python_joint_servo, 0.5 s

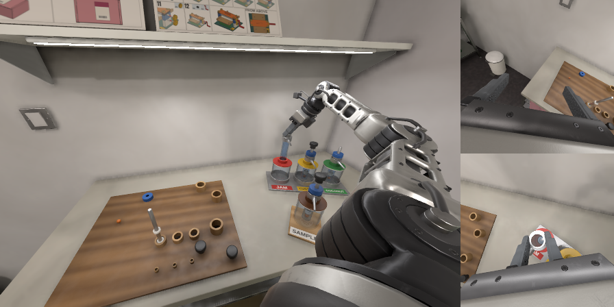R joints 101 96 -81 59 -84 80 -33, 345 -721 1122, 52 -4 -85, -9 -100 -1, 30. L joints 130 81 -117 139 -122 56 59, 450 247 1169, 82 -17 -54, -20 -98 1, 110. Torso joints 469. Base. Head -48 29. Camera 101 -68 1369, 59 -65 -48, -74 -67 0
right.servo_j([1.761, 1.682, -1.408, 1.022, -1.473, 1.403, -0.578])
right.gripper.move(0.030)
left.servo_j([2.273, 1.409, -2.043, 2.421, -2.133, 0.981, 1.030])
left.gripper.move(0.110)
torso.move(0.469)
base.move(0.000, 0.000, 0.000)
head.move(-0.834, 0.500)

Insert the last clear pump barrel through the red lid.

right.servo_j([1.692, 1.722, -1.516, 1.061, -1.366, 1.259, -0.600])
right.gripper.move(0.000)
left.servo_j([2.273, 1.409, -2.043, 2.421, -2.133, 0.981, 1.029])
